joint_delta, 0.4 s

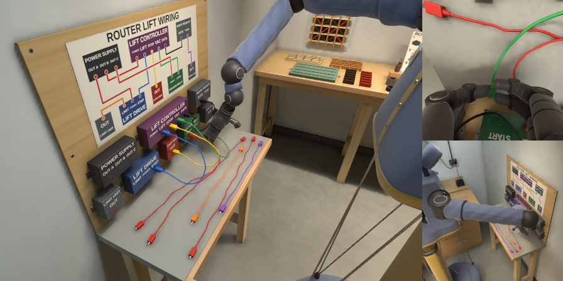R joints 88 41 -122 110 -54 -38 66, 752 -265 58, 42 -13 -90, 6 99 -11, 6, tips 0 -17 159, 15 9 161, -15 14 162. Torso joints 869. Base. Camera 335 681 768, 33 -74 -58, -91 -40 0

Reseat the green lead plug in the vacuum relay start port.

R500498504487503508490494t500526481i500478486m500475484 B500500500
